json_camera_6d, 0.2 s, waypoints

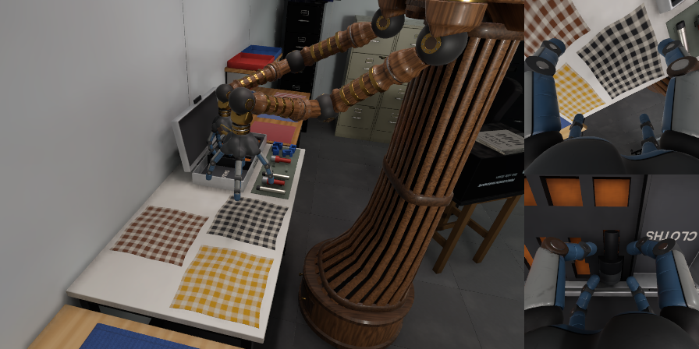R -185 -129 1583, -6 85 53, -83 25 -49, 88, tips 0 -49 178, 50 0 179, 1 58 179, -49 0 179. L -79 12 1127, -6 85 53, 2 -53 85, 195, tips 0 110 179, 110 0 179, 0 -110 179, -110 0 179. Base. Camera 1640, 6 -85 -53
{"right": {"position": [-0.185, -0.129, 1.583], "rotation": [0.549, 0.470, -0.691, -0.834, 0.250, -0.493], "gripper": 0.088, "thumb": [0.000, -0.049, 0.178], "index": [0.050, 0.000, 0.179], "middle": [0.001, 0.058, 0.179], "ring": [-0.049, 0.000, 0.179]}, "left": {"position": [-0.079, 0.012, 1.127], "rotation": [-0.998, -0.059, -0.010, 0.023, -0.527, 0.849], "gripper": 0.195, "thumb": [0.000, 0.110, 0.179], "index": [0.110, 0.000, 0.179], "middle": [0.000, -0.110, 0.179], "ring": [-0.110, 0.000, 0.179]}, "base": [0.000, 0.000, 0.000]}

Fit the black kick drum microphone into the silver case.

{"right": {"position": [-0.166, -0.148, 1.572], "rotation": [0.559, 0.465, -0.687, -0.827, 0.255, -0.501], "gripper": 0.082, "thumb": [0.000, -0.047, 0.178], "index": [0.047, 0.000, 0.179], "middle": [0.000, 0.056, 0.179], "ring": [-0.046, 0.000, 0.179]}, "left": {"position": [-0.078, 0.012, 1.127], "rotation": [-0.998, -0.060, -0.011, 0.023, -0.528, 0.849], "gripper": 0.195, "thumb": [0.000, 0.110, 0.179], "index": [0.110, 0.000, 0.179], "middle": [0.000, -0.110, 0.179], "ring": [-0.110, 0.000, 0.179]}, "base": [0.000, 0.000, 0.000]}
